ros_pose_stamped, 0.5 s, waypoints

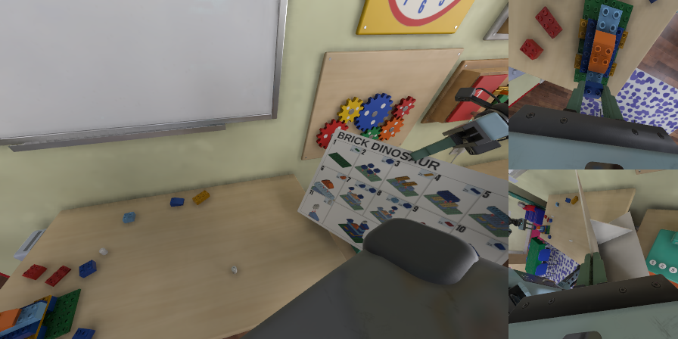R 289 -553 320, 43 59 -68, 32 -81 -49, 3. L 495 474 105, -1 0 -100, -100 6 1, 30. Base. Camera 179 -40 563, 67 -36 -65, -47 -88 0
right_pose: {position: {x: 0.2885, y: -0.5532, z: 0.3200}, orientation: {x: -0.913, y: -0.090, z: -0.265, w: 0.297}}
right_gripper: {position: 0.0027}
left_pose: {position: {x: 0.4950, y: 0.4739, z: 0.1053}, orientation: {x: 0.687, y: -0.727, z: -0.003, w: 0.003}}
left_gripper: {position: 0.0305}
base: {forward: 0.0000, left: 0.0000, turn_left: 0.000}

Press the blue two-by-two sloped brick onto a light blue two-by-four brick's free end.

right_pose: {position: {x: 0.2881, y: -0.5534, z: 0.3205}, orientation: {x: -0.912, y: -0.090, z: -0.264, w: 0.300}}
right_gripper: {position: 0.0000}
left_pose: {position: {x: 0.4955, y: 0.4727, z: 0.0963}, orientation: {x: 0.687, y: -0.727, z: -0.004, w: -0.001}}
left_gripper: {position: 0.0002}
base: {forward: 0.0002, left: 0.0002, turn_left: 0.000}
